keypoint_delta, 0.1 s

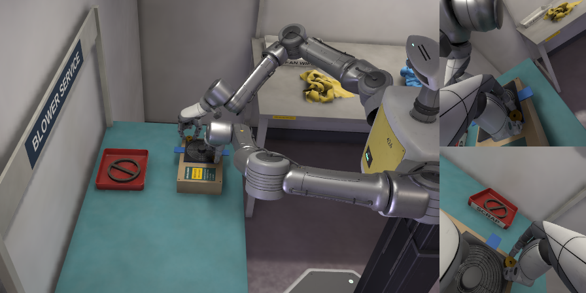R -51 1071 1291, 0 100 0, -100 0 3, 12, tips 15 31 135, 17 70 136, 7 48 68, -11 47 60. L 52 1073 1186, 0 100 0, 13 0 -99, 12, tips 15 -31 134, 17 -69 135, 7 -49 67, -11 -46 61. Base. Camera 1162, 4 65 76, 100 -6 0

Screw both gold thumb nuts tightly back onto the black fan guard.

R501496500503501502494501500t500500500i500499500m500500500r500500500 L501497500498500505498500496t500500500i500499500m500500500r500500500 B500500500
